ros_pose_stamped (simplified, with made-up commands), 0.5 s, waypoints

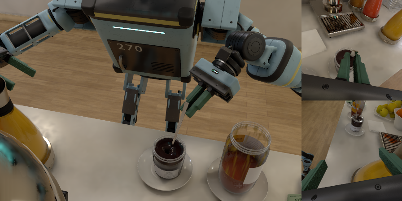R 481 -223 217, 3 88 -48, 90 18 39, 110. L 469 203 189, 68 -52 -51, -61 -80 0, 9. Camera 961 233 665, -72 -17 -68, -24 97 0
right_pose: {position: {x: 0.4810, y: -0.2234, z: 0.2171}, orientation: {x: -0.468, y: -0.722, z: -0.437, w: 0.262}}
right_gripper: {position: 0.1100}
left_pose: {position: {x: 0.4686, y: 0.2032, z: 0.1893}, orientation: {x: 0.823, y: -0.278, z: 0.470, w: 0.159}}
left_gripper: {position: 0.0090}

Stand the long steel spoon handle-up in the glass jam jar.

left_pose: {position: {x: 0.4688, y: 0.2040, z: 0.1662}, orientation: {x: 0.823, y: -0.278, z: 0.469, w: 0.158}}
left_gripper: {position: 0.0000}
